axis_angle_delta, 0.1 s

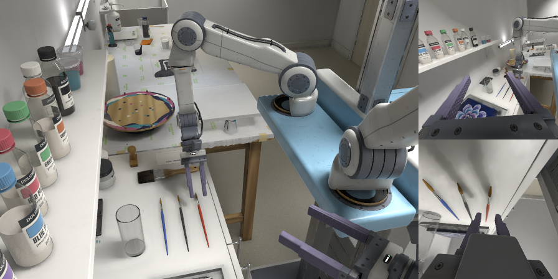R 588 -133 911, 0 67 -74, -100 0 0, 30. L 494 327 1263, 58 -81 -7, -81 -57 -12, 80. Camera 716 662 1703, -17 -79 -58, -98 21 0

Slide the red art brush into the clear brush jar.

right position: 0.0 0.6 -1.0
left position: 0.0 0.0 0.0
